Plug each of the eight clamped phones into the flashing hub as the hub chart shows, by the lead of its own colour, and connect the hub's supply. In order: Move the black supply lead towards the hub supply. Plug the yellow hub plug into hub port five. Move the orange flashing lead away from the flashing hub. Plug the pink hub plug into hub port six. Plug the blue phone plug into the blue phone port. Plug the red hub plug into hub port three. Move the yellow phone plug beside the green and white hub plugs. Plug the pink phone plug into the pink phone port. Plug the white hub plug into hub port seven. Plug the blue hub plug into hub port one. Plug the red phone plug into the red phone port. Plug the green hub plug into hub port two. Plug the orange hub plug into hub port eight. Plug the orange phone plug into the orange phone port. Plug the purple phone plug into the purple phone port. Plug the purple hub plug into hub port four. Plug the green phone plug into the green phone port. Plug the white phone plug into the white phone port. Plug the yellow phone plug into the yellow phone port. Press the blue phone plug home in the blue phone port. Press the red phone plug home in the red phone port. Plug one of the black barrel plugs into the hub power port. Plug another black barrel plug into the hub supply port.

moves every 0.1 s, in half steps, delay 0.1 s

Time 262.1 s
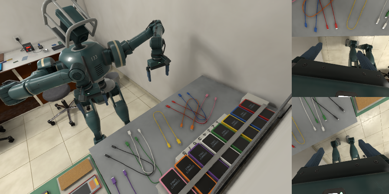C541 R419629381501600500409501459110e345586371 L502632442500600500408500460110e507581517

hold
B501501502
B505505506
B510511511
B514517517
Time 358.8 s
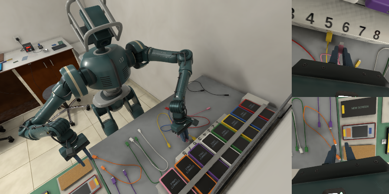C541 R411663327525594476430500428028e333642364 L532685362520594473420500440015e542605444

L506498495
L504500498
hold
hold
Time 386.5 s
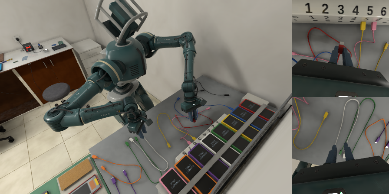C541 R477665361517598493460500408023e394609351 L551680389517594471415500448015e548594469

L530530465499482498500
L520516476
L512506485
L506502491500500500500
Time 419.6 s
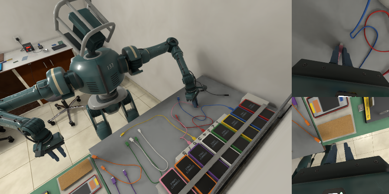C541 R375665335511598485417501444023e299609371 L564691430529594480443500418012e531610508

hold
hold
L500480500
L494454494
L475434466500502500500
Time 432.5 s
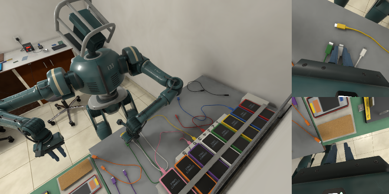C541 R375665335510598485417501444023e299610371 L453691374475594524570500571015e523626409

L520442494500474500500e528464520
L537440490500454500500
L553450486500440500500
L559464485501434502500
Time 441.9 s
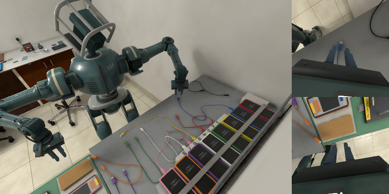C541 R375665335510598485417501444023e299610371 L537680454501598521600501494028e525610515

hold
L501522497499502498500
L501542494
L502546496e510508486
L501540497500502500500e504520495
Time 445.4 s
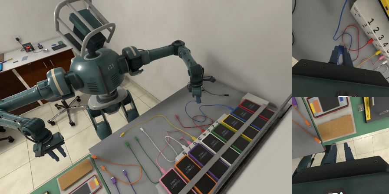C541 R375665335510598485417501444023e299610371 L561662411519598492463500407015e540609491

Re498500501 L539484433500566500500e516482448
L542498429500562500500
L539536436499544498500
L528584452499524498500
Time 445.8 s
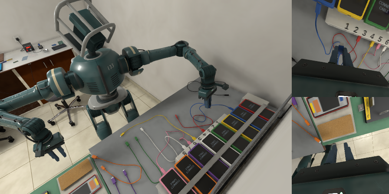C541 R375665335510598486417501444023e299610371 L570660397513598485425500434015e544606480

L518606473499510498500
L508604490
L502578499
L500546500
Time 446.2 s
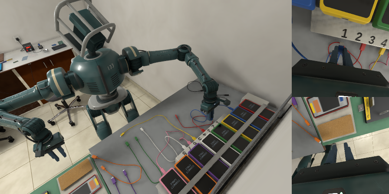C541 R375665335510598485417500444023e299610371 L573683391512598484421500439015e546609470

L502522499
L502510499
L502504499
hold
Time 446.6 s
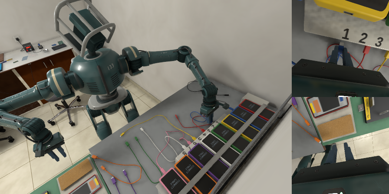C541 R375665335510598485417501444023e299610371 L574686391513598483421500439015e546610469

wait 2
L499500498
L501502494501502502500
L503502491e503494483
L505500489
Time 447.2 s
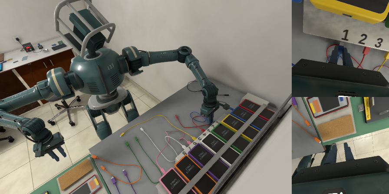C541 R375665335510598485417501444023e299610371 L574686390512598484420500440015e546610468

L508498490
L506500491
L506500491
L508500490
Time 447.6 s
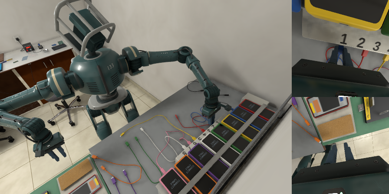C541 R375665335511598485417501444023e299610371 L575686388512598484420500440015e546610466

L510500486
L512500485
L512500482499500498500
L516502480
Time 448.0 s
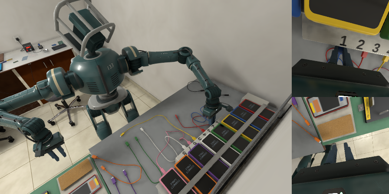C541 R375665335511598485417501444023e299610371 L576686387510598486420500440015e546610463

hold
L508502490
L504502495
L501500497
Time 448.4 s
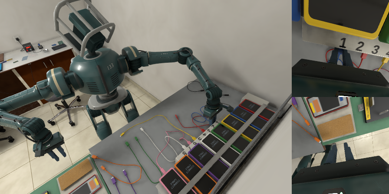C541 R375665335511598485417501444023e299610371 L576686387511598485420500440015e546610463

L499500498
hold
hold
L499500498500500500510
L499500498500500500509
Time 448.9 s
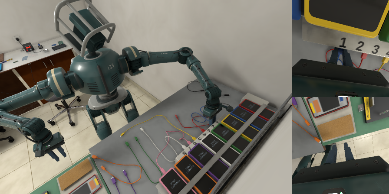C541 R375665335510598485417501444023e299610371 L576686387512598485420500440015e546610464

hold
hold
L501498502
L498480504
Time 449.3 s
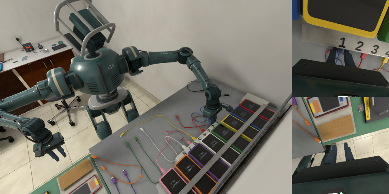C541 R375665335510598485417501444023e299610371 L576686387512598485420500440024e546610463

L494454506500502500500
L493428507500516500500
L494416509500532500500
L490418507497552499500
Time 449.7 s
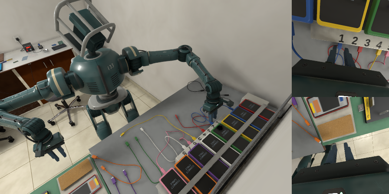C541 R375665335510598485417501444023e299610371 L575674388511598484416500446024e546608467

L484426508497566499500
L477438513497574499500
L468448514498578501500e496490522
L462460518498578501500e496490519
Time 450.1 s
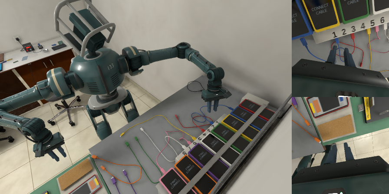C541 R375665335510598485417501444023e299610371 L570658391500598478400500500024e545605474

L457468519497578502500
L456478520497580502500
L453484519497580502500
L451492520497580502500
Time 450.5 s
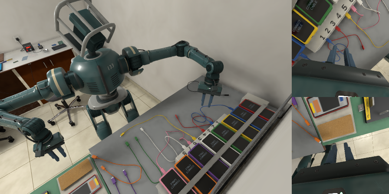C541 R375665335510598486417501444023e299610371 L562653395488597479413500550024e544605477

L454494521497580502500
L454498521498580504500
L454500521499580503500
L451502520499580503500
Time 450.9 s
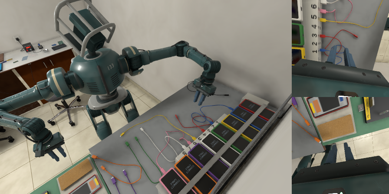C541 R375665335510598485417501444023e299610371 L551652400476596488456500590024e544605478

L451502520499580503500e501492487
L451506520501580504500
L454508521501580504500
L454516521501580504500
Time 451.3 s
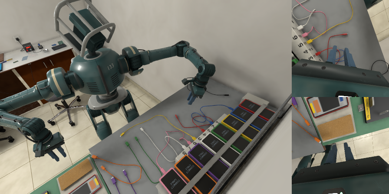C541 R375665335510598485417501444023e299610371 L540653405471596507522500598024e545605476

L456526520501580504500
L462538515502578503500
L470550513504576502500e503502476
L478560510504576502500e503500469
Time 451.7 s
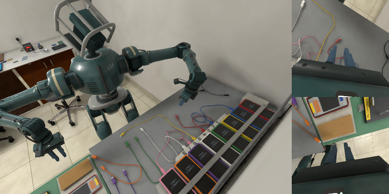C541 R375665335510598485417501444023e299610371 L532659408477595522567500574024e545606472

L484566508502572503500
L486568507501560502500
L489566505501546502500
L492550503500526500500
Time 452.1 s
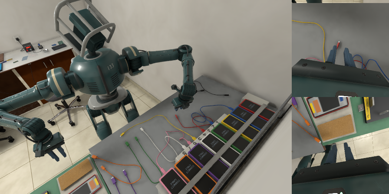C541 R375665335510598486417501444023e299610371 L529673410489594532594500533024e546607466

L497534502
L498518501
L500510500
L500504500
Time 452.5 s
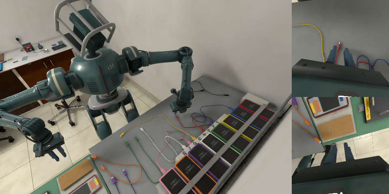C541 R375665335510598485417501444023e299610371 L528680410491594533596500526024e546609464

hold
hold
L508512512500504500495
L516526521500506500500
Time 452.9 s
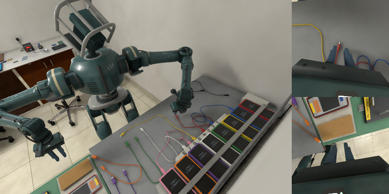C541 R375665335511598486417501444023e299610371 L528681411491594533597500525020e546610465

L514532517
L507528507500502500500
L501516502
L500506500
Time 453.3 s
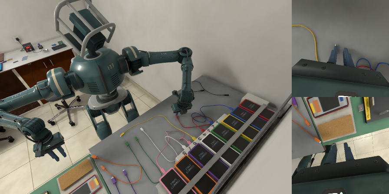C541 R375665335510598486417501444023e299610371 L530686413492594533597500523019e546611466

hold
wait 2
L499502498
L499504498
L500504500
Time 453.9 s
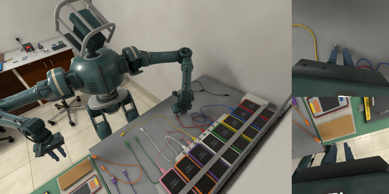C541 R375665335510598485417501444023e299610371 L530687413492594533597500523019e546611466

L500504500
L500504500
L500504500
L496506501
